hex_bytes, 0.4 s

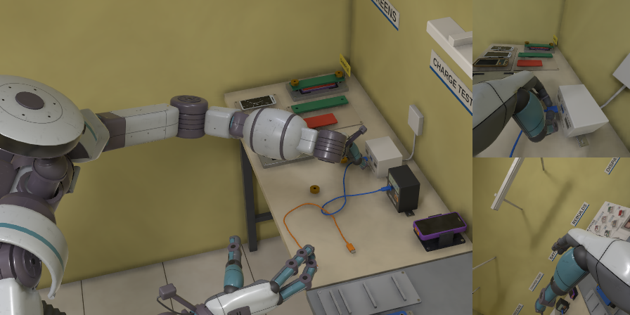R -4 980 944, 33 -8 94, 94 -6 -34, 119, tips 21 -14 152, 30 130 154, 6 130 155. L 289 1446 1751, 59 80 11, 29 -8 -95, 2, tips 24 -41 133, 27 -72 135, 9 -56 79. Base. Camera 1483, -4 63 78, 100 7 0

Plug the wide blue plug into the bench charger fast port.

80080080080080080000080080080080080080080080080081480680C80E7FE7F7FFF800800800800800800800800800800800800
